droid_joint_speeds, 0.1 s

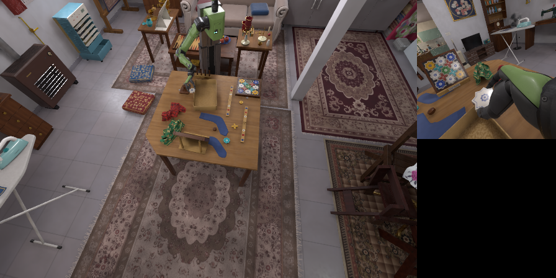R joints -4 46 106 -58 120, 540 -448 201, 75 15 -65, 19 -98 0, 32, tips 14 15 124, 15 79 125, 6 45 63, -10 43 55. Torso joints 752. Base. Camera 1821 -721 1482, -47 15 -87, 36 93 -3

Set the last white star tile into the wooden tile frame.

[0.03, -0.03, -0.02, 0.00, -0.04, 0.82, 0.000, 0.000, 0.000, 0.000, 0.000, 0.000, 0.000, 0.000, 0.000, 0.000, 0.000, 0.000, 0.000, -0.300, -0.008, 0.62]
